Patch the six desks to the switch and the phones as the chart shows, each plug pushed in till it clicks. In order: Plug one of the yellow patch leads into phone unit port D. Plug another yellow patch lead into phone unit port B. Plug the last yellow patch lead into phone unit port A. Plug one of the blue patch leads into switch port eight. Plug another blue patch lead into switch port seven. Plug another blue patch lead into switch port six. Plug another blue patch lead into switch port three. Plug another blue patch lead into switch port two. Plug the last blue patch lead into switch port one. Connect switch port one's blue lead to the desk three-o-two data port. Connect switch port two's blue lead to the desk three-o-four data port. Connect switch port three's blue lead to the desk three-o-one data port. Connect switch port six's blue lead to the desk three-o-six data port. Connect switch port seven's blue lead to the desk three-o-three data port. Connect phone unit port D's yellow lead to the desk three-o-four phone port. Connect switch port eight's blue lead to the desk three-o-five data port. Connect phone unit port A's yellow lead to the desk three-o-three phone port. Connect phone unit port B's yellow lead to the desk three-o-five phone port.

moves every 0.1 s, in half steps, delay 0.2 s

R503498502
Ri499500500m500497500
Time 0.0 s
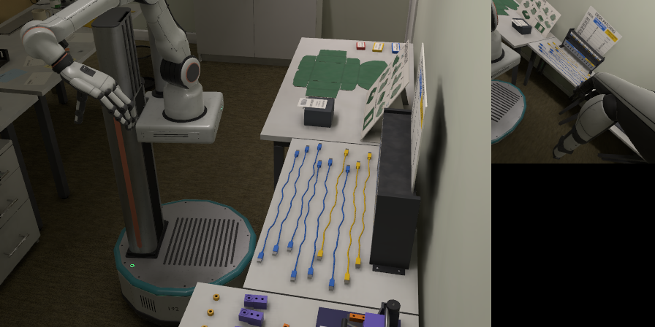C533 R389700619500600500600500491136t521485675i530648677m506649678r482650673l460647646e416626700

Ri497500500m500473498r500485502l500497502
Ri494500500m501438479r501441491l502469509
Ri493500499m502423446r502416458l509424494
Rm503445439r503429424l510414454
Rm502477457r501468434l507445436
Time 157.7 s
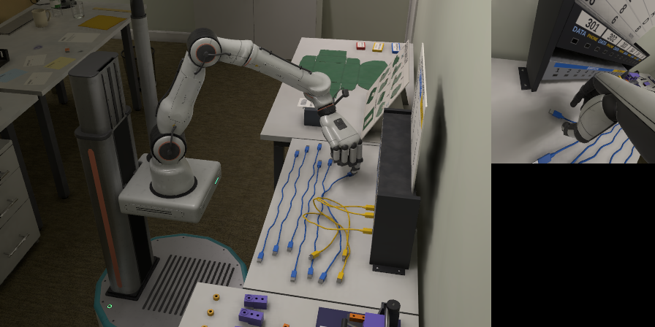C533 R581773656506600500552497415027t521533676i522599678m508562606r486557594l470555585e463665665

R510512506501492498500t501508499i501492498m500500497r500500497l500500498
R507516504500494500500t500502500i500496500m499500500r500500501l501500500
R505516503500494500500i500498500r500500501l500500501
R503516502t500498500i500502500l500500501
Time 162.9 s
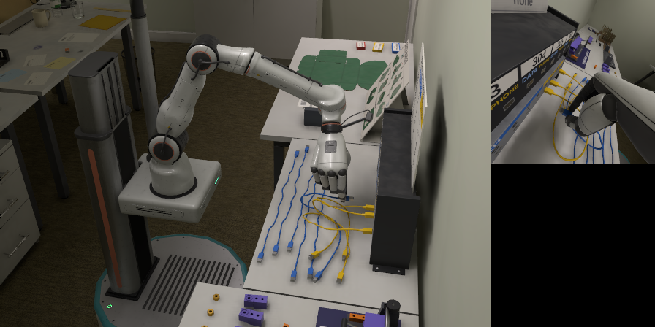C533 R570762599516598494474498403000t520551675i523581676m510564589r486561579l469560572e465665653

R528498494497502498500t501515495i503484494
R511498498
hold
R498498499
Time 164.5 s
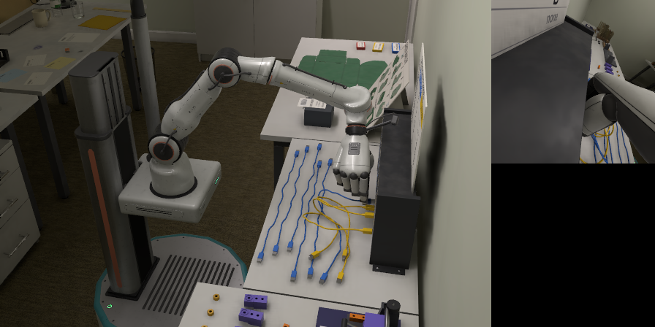C533 R584762596516598494467500405000t519552675i523581677m510564589r486561579l469560572e481675650

hold
R500498500
hold
R504498498
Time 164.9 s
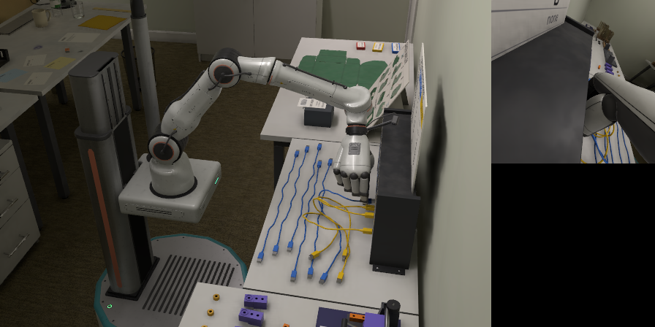C533 R585762595516598494467500405000t519552675i523581677m510564589r486561579l469560572e481675650

R506500499
R507500497t504515496
R506498499
hold
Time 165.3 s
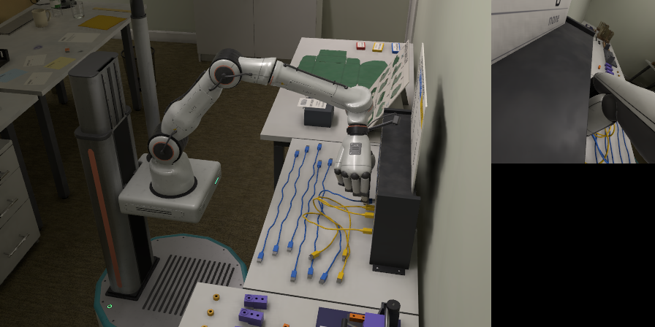C533 R585762595516598494467500406000t518552675i523581677m510564589r486561579l469560572e482676650

R503498499
hold
hold
R500498500t505514495
Rt505511496i502488496
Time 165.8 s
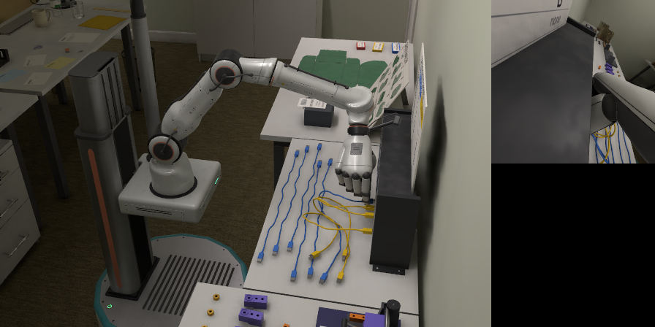C533 R586762595516598494467500406000t518552675i523581677m510564589r486561579l469560572e482676650

Rt501504499i500496499
R498498499499500497500t499500500i500501500
R496500500499498494500t500499500i500501500
R492500502496496488500
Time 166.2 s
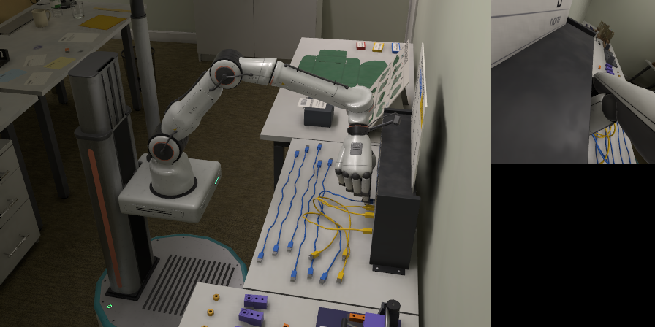C533 R586762595516598494467500405000t518551675i523581677m510564589r486561579l469560572e482676650

R483502504494494480500
R478504505494494472500t500501500
R475504506493492470500
R477504507492492471500t503500501i499502501m499497516r500496514l501496513
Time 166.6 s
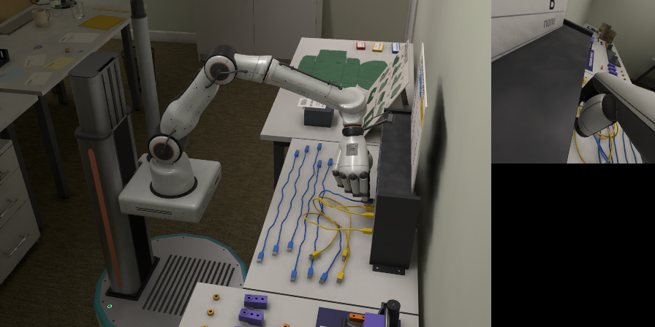C533 R585762595525596492470500405003t518550675i523582677m510564589r486561579l469560572e476672651

R482502505493494477500t504507498i500495498m499497513r500497512l501496510
R488500504495496485500t504515496i501486496m499499506r500499505l501498505
Rt503517494i503483494m500500495r500500496l501501496
R497498501499500497500t502510497i502490497m500500495r500500496l501501496
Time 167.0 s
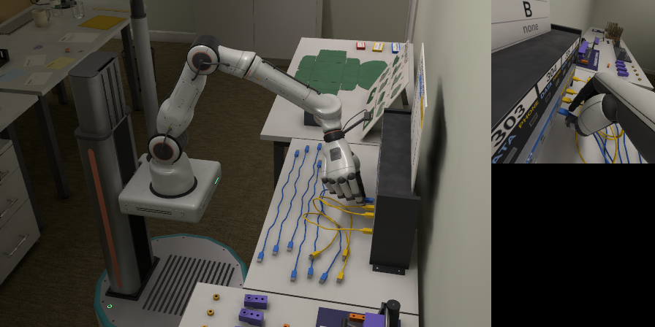C533 R582763596545589489475500403000t521551676i523583677m509561601r486557590l470556581e465665653

Rt501504499i501496499m500500496r500501496l501501497
Rt500506498i500494498m500500496r500501496l500501497
Rt500503499i500498499m500500496r500501496l500501497
Ri500497499m500500496r500501496l500501497
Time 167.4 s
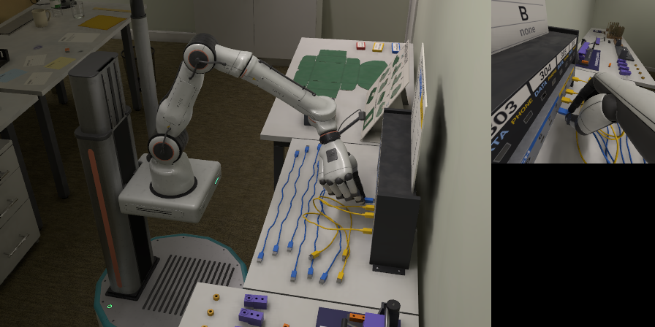C533 R582763597548587488476500403000t522555675i524578676m509562596r486558586l470557578e463664653

Rm500501496l500501497
Rr499502498l500501498
Rm500502498r499502498l500501499
R500498500
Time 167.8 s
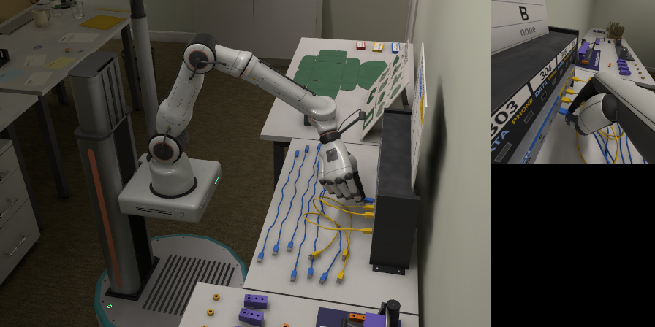C533 R582763597548587488476500403000t522555675i523579676m509562591r486559581l469558573e463664653

R501498498
R506498499
R508496498t501506499i501495499
R513496499t501508498i501493498
R515498498t502510497i502491497
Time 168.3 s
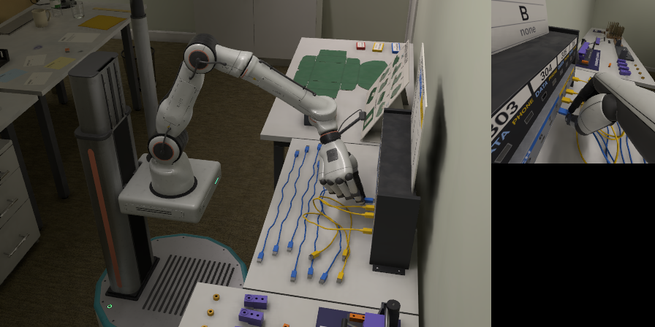C533 R582763597548587488476500403000t521555675i523579676m509564589r486561579l469559572e463665653

R517498499t502512497i502488496
R517498499t503513496i503486495
R514498500t503514495i503485494
Rt503514495i503484494
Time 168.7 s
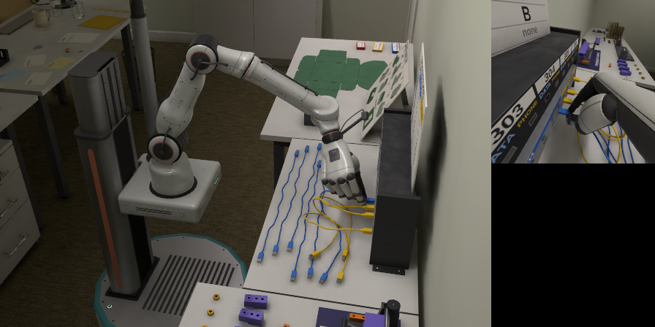C533 R583763596547587488475500403000t520556675i523579677m509564589r486561579l469559572e465665653

hold
hold
R506498499
R500498500
R499498502t503508497i502489496m500500503r500499502l501499502
